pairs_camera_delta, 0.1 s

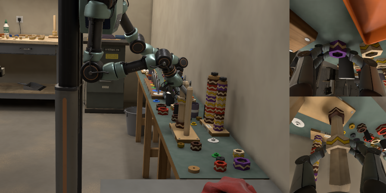R 179 7 1801, 42 73 54, -59 -24 77, 49, tips 0 -33 145, 12 34 146, -12 34 146. L 157 11 2348, -29 93 -21, 86 16 -48, 35, tips 0 26 145, 12 -26 146, -12 -25 146. Base. Camera 594, 5 -97 -24

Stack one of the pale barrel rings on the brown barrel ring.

R: position x=-2 y=+47 z=+12 rotation rx=+0.0 ry=+0.1 rz=-0.1 grip=-15 thumb thumb_x=+0 thumb_y=+24 thumb_z=-7 index index_x=+0 index_y=-20 index_z=-4 middle middle_x=+0 middle_y=-20 middle_z=-5 | L: position x=+0 y=+0 z=+0 grip=-15 thumb thumb_x=+0 thumb_y=-16 thumb_z=-5 index index_x=+0 index_y=+12 index_z=-4 middle middle_x=+0 middle_y=+13 middle_z=-4 | base forward=+0 left=+0 turn_left=+0.0
